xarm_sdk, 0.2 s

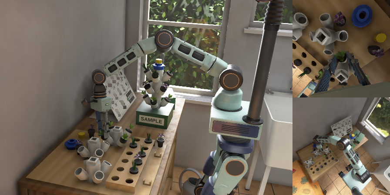R 603 179 91, -12 10 -99, 84 -52 -15, 38. Base. Camera 131 1395 790, 20 -91 -36, -97 -23 5
arm.set_servo_cartesian([602.9, 179.3, 91.4, -171.1, -1.3, 58.0])
arm.set_gripper_position(234)
base.move(0.0, 0.0, 0.0)

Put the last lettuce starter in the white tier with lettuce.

arm.set_servo_cartesian([602.5, 180.0, 91.3, -171.1, -1.3, 58.0])
arm.set_gripper_position(333)
